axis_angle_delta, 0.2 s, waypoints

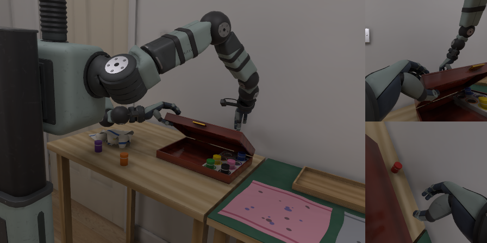R 577 -404 113, 1 -1 -100, 96 29 1, 40, tips 12 13 105, 20 65 106, 5 65 105, -8 34 55. L 431 -189 151, 25 -87 -42, -73 11 -67, 45, tips 13 -11 104, 18 -68 105, 4 -69 105, -10 -69 102. Base. Camera -525 -651 470, 87 39 -30, 43 -90 8

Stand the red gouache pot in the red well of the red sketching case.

right position: 1.8 4.9 -0.5; rotation: 0.01 0.01 1.00 6.5; gripper: 4.0; thumb: 0.0 0.0 0.0; index: 0.0 -0.1 0.0; middle: 0.0 0.0 0.0; ring: 0.0 0.0 0.0
left position: 0.0 0.0 0.0; gripper: 4.5; thumb: 0.0 0.0 0.0; index: 0.0 -0.1 0.0; middle: 0.0 0.0 0.0; ring: 0.0 0.0 0.0
base: 0.0 0.0 0.0
